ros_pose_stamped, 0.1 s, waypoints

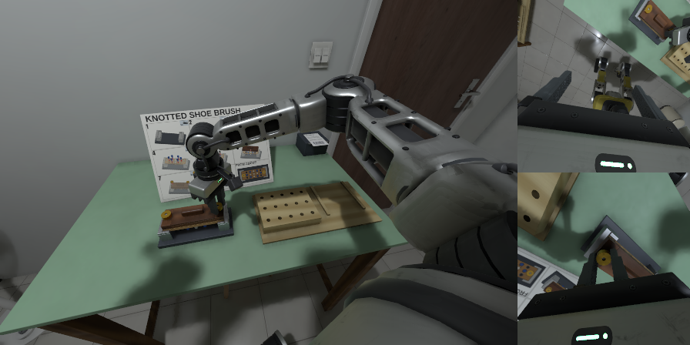R 450 -111 87, 0 0 -100, -56 83 0, 24. L 304 156 407, 0 0 -100, 0 -100 0, 110. Base. Head -31 39. Camera 113 -44 472, 67 -40 -63, -52 -86 0
right_pose: {position: {x: 0.4504, y: -0.1106, z: 0.0873}, orientation: {x: -0.294, y: 0.956, z: 0.002, w: 0.001}}
right_gripper: {position: 0.0244}
left_pose: {position: {x: 0.3037, y: 0.1563, z: 0.4069}, orientation: {x: -1.000, y: -0.001, z: -0.001, w: 0.001}}
left_gripper: {position: 0.1100}
base: {forward: 0.0000, left: 0.0000, turn_left: 0.000}
head: {pan: -0.541, tilt: 0.681}

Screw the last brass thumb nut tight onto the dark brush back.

right_pose: {position: {x: 0.4506, y: -0.1103, z: 0.0876}, orientation: {x: 0.030, y: 1.000, z: 0.001, w: 0.002}}
right_gripper: {position: 0.0000}
left_pose: {position: {x: 0.3034, y: 0.1562, z: 0.4064}, orientation: {x: -1.000, y: -0.001, z: -0.001, w: 0.001}}
base: {forward: -0.0003, left: 0.0001, turn_left: 0.000}
head: {pan: -0.535, tilt: 0.677}
